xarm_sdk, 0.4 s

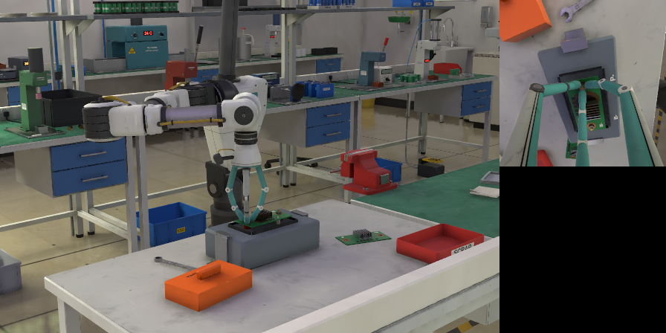R 390 -322 108, 0 0 -100, -67 74 0, 10, tips 0 -11 199, 9 6 199, -11 5 199. Base. Camera 1605 -1598 671, -67 71 -23, 73 68 -1
arm.set_servo_cartesian([390.5, -321.7, 108.2, 179.9, 0.2, -137.9])
arm.set_gripper_position(47)
arm.move_thumb(0.0, -11.0, 199.0)
arm.move_index(8.9, 6.0, 198.9)
arm.move_middle(-10.6, 5.3, 198.9)
base.move(0.0, 0.0, 0.0)

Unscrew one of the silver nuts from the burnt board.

arm.set_servo_cartesian([390.5, -321.6, 106.9, 180.0, 0.1, -76.8])
arm.set_gripper_position(0)
arm.move_thumb(0.0, -6.6, 197.6)
arm.move_index(2.9, 1.9, 196.6)
arm.move_middle(-4.7, 3.2, 196.7)
base.move(0.1, -0.2, 0.0)
